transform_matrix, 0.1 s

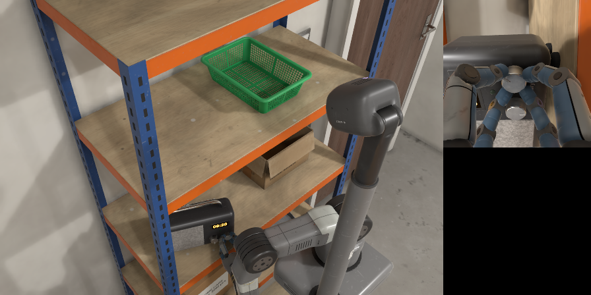R 315 177 1001, 91 -42 0, 31 66 -68, 21, tips 0 -22 123, 17 0 122, 0 13 123, -16 0 123. Camera -319 734 2252, 55 -46 -70, -65 -76 -1
matrix: -0.285 0.307 0.908 0.315 -0.620 0.663 -0.419 0.177 -0.731 -0.682 0.001 1.001; gripper: 0.021; thumb: 0.000 -0.022 0.123; index: 0.017 0.000 0.122; middle: 0.000 0.013 0.123; ring: -0.016 0.000 0.123

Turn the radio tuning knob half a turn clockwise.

matrix: -0.120 0.411 0.904 0.314 -0.258 0.866 -0.428 0.175 -0.959 -0.285 0.002 1.000; gripper: 0.006; thumb: 0.000 -0.007 0.117; index: 0.001 -0.001 0.115; middle: 0.000 -0.004 0.113; ring: 0.004 -0.001 0.112
